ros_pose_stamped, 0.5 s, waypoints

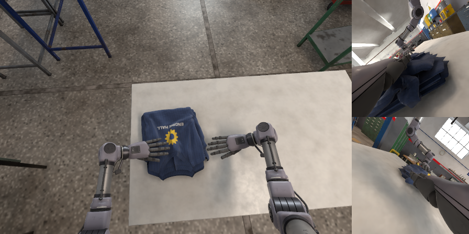R 353 -266 4, -3 32 -95, -11 94 32, 29, tips 55 104 74, 30 143 96, 5 153 102, -20 145 98, -44 122 86. L 341 112 22, 5 -44 -90, -11 89 -44, 26, tips 55 -104 74, 30 -141 100, 5 -150 106, -20 -144 98, -44 -123 85. Base. Camera 216 -2 870, 36 -2 -93, -4 -100 0
right_pose: {position: {x: 0.3530, y: -0.2661, z: 0.0044}, orientation: {x: 0.058, y: -0.985, z: -0.163, w: 0.007}}
right_gripper: {position: 0.0294}
right_thumb: {thumb_x: 0.0554, thumb_y: 0.1038, thumb_z: 0.0742}
right_index: {index_x: 0.0303, index_y: 0.1430, index_z: 0.0965}
right_middle: {middle_x: 0.0050, middle_y: 0.1534, middle_z: 0.1022}
right_ring: {ring_x: -0.0201, ring_y: 0.1445, ring_z: 0.0978}
right_little: {little_x: -0.0442, little_y: 0.1216, little_z: 0.0857}
left_pose: {position: {x: 0.3415, y: 0.1120, z: 0.0223}, orientation: {x: -0.057, y: 0.973, z: -0.225, w: 0.012}}
left_gripper: {position: 0.0264}
left_thumb: {thumb_x: 0.0552, thumb_y: -0.1041, thumb_z: 0.0743}
left_index: {index_x: 0.0300, index_y: -0.1409, index_z: 0.1001}
left_middle: {middle_x: 0.0050, middle_y: -0.1500, middle_z: 0.1063}
left_ring: {ring_x: -0.0201, ring_y: -0.1444, ring_z: 0.0978}
left_little: {little_x: -0.0444, little_y: -0.1228, little_z: 0.0848}
base: {forward: 0.0000, left: 0.0000, turn_left: 0.000}

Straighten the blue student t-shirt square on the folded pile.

right_pose: {position: {x: 0.3530, y: -0.2660, z: 0.0044}, orientation: {x: 0.058, y: -0.985, z: -0.163, w: 0.007}}
right_gripper: {position: 0.0289}
right_index: {index_x: 0.0304, index_y: 0.1429, index_z: 0.0966}
right_middle: {middle_x: 0.0050, middle_y: 0.1528, middle_z: 0.1028}
right_ring: {ring_x: -0.0199, ring_y: 0.1437, ring_z: 0.0986}
right_little: {little_x: -0.0446, little_y: 0.1217, little_z: 0.0856}
left_pose: {position: {x: 0.3414, y: 0.1129, z: 0.0102}, orientation: {x: -0.057, y: 0.973, z: -0.225, w: 0.013}}
left_gripper: {position: 0.0265}
left_thumb: {thumb_x: 0.0559, thumb_y: -0.1037, thumb_z: 0.0746}
left_index: {index_x: 0.0302, index_y: -0.1436, index_z: 0.0956}
left_middle: {middle_x: 0.0050, middle_y: -0.1533, middle_z: 0.1021}
left_ring: {ring_x: -0.0201, ring_y: -0.1453, ring_z: 0.0971}
left_little: {little_x: -0.0442, little_y: -0.1238, little_z: 0.0840}
base: {forward: -0.0001, left: 0.0000, turn_left: 0.000}
